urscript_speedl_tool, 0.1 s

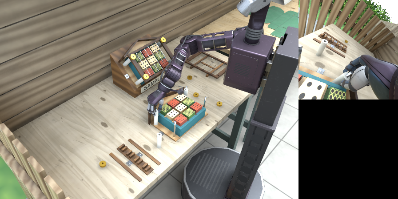R 27 985 989, 0 100 -5, -86 -3 -51, 17, tips 13 23 105, 21 52 106, 6 52 106, -8 36 47, -18 33 44. Base. Camera 1076, 0 67 74, 100 0 0

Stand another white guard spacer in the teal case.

speedl(in_tool([0.003, 0.003, -0.116, 0.00, 0.00, 0.00]), a=5)
rq_move(135)
set_thumb([0.000, -0.118, -0.001])
set_index([-0.011, 0.121, -0.011])
set_middle([0.000, 0.129, -0.001])
set_ring([0.001, 0.003, 0.028])
set_little([0.000, 0.000, 0.000])
set_base([0.000, 0.000, 0.00])
